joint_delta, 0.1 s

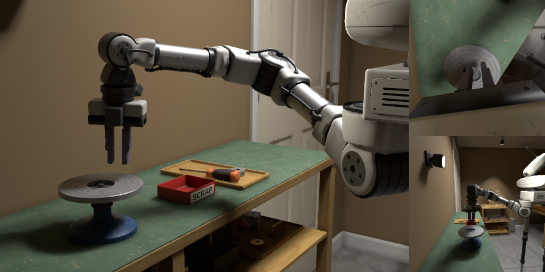R joints 32 111 -80 95 -71 97 123, 724 166 149, 6 0 -100, -83 -55 -5, 20. Torso joints 572. Base. Camera -30 855 405, 60 -78 -21, -79 -61 -1

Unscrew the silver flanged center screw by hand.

R443518460456531486717500
